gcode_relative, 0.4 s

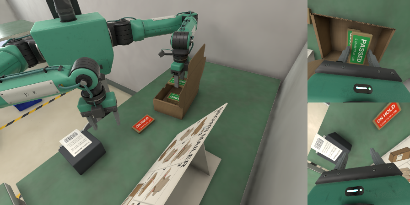R 564 9 928, 0 0 -100, 22 97 0, 72. L 428 407 893, 0 1 -100, -55 83 1, 55. Base. Camera 981 32 1339, -70 28 -66, 43 90 -7

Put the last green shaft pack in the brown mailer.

T1 G91 G1 X-0.4 Y0.1 Z0.3
T2 G91 G1 X8.9 Y-8.5 Z-1.7 A-0.1 B0.3 C0.7 S49.7
